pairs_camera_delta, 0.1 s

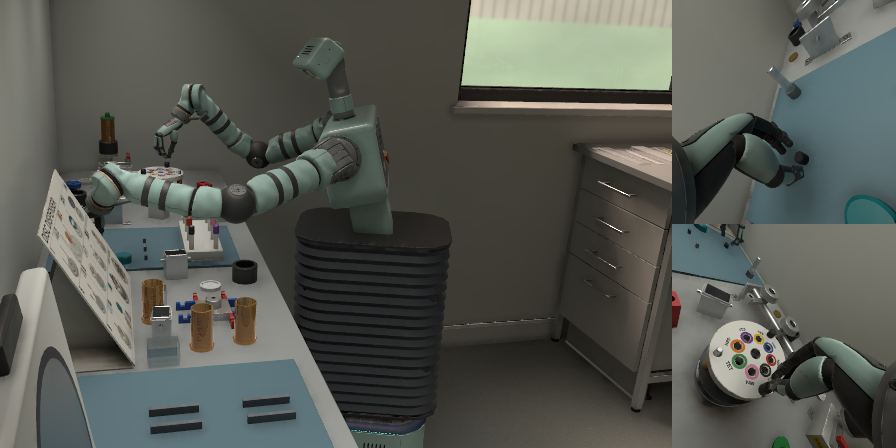R -527 -216 2325, -7 94 32, -81 14 -56, 0, tips 14 34 105, 18 44 105, 3 44 104. L -597 46 1826, -6 95 32, 82 23 -52, 27, tips 13 -20 105, 20 -59 105, 5 -59 105. Base. Camera 713, 6 -94 -32

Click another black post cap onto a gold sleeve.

R: position x=+0 y=+0 z=+0 rotation rx=-0.1 ry=+0.0 rz=+0.0 thumb thumb_x=+1 thumb_y=+1 thumb_z=+0 index index_x=+0 index_y=+0 index_z=+0 middle middle_x=+0 middle_y=+0 middle_z=+0 | L: position x=+0 y=-1 z=+1 grip=-1 thumb thumb_x=+0 thumb_y=+0 thumb_z=+0 index index_x=+0 index_y=+1 index_z=+0 middle middle_x=+0 middle_y=+0 middle_z=+0 | base forward=+0 left=+0 turn_left=+0.0
